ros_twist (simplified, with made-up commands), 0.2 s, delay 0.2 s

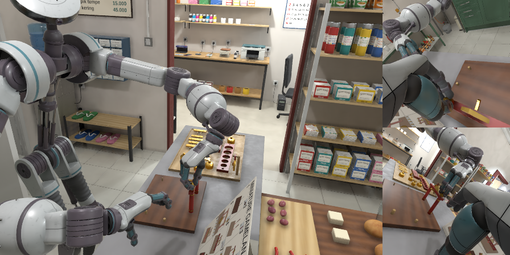R 620 -354 995, 22 43 -88, 37 79 48, 119, tips 21 -14 152, 30 130 154, 6 130 154. L 697 -138 1014, 0 -1 -100, 59 81 -1, 3, tips 22 -47 152, 33 -68 153, 8 -72 155. Base. Camera 909 -969 1620, -24 88 -41, 96 28 4

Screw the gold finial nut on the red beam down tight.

right_twist: {linear: {x: 0.000, y: 0.000, z: 0.000}, angular: {x: 0.00, y: 0.00, z: 0.00}}
right_gripper: {position: 0.119}
right_thumb: {thumb_x: 0.000, thumb_y: 0.000, thumb_z: 0.000}
right_index: {index_x: 0.000, index_y: 0.000, index_z: 0.000}
right_middle: {middle_x: 0.000, middle_y: 0.000, middle_z: 0.000}
left_twist: {linear: {x: 0.003, y: -0.004, z: 0.004}, angular: {x: -0.02, y: 0.02, z: -1.85}}
left_gripper: {position: 0.000}
left_thumb: {thumb_x: 0.000, thumb_y: 0.000, thumb_z: 0.000}
left_index: {index_x: 0.000, index_y: 0.000, index_z: 0.000}
left_middle: {middle_x: 0.000, middle_y: 0.000, middle_z: 0.000}
cmd_vel: {linear: {x: 0.000, y: 0.000}, angular: {z: 0.00}}
